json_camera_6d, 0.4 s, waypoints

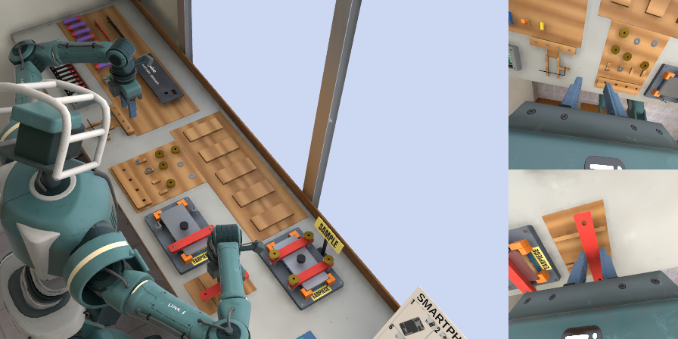R -76 294 1717, -6 65 76, 54 66 -52, 23. L -362 -177 1916, -5 64 77, 54 66 -52, 40. Base. Camera 1545, 5 -64 -77
{"right": {"position": [-0.076, 0.294, 1.717], "rotation": [0.839, -0.384, 0.386, 0.542, 0.660, -0.520], "gripper": 0.023}, "left": {"position": [-0.362, -0.177, 1.916], "rotation": [0.840, -0.392, 0.376, 0.541, 0.662, -0.518], "gripper": 0.040}, "base": [0.000, 0.000, 0.000]}

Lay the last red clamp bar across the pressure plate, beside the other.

{"right": {"position": [-0.120, 0.219, 1.736], "rotation": [0.838, -0.383, 0.387, 0.542, 0.660, -0.521], "gripper": 0.019}, "left": {"position": [-0.362, -0.176, 1.916], "rotation": [0.841, -0.391, 0.374, 0.540, 0.664, -0.518], "gripper": 0.040}, "base": [0.000, 0.000, 0.000]}
